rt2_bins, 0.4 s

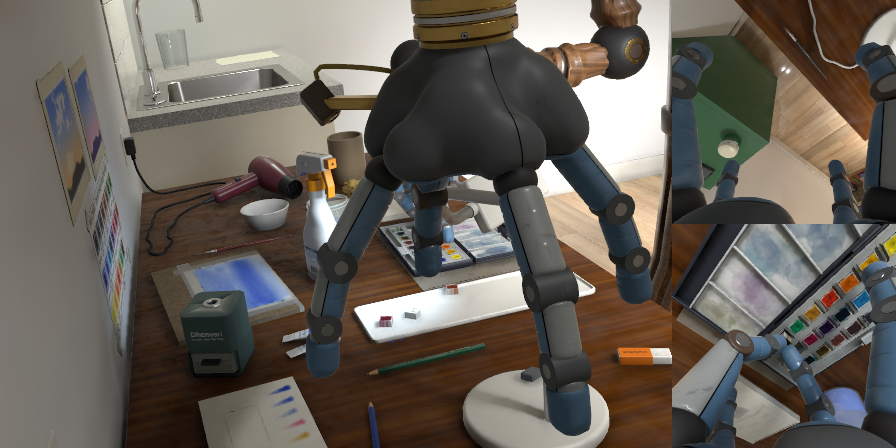R 439 -193 42, 0 0 -100, 100 -2 0, 0, tips 0 -9 177, 116 0 177, 0 8 176, -116 0 177. L 680 661 288, 0 0 -100, 0 -100 0, 195, tips 0 110 179, 110 0 179, 0 -110 179, -110 0 179. Base. Camera 848 1082 526, -17 -93 -34, -97 22 -12

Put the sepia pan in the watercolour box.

0 128 128 127 128 128 128 255 128 128 128 128 128 128 128 128 128 128 128 128 128 128 128 128 128 128 0 128 128 128 128 128 128 128 128 128 128 128 128 128 128 128
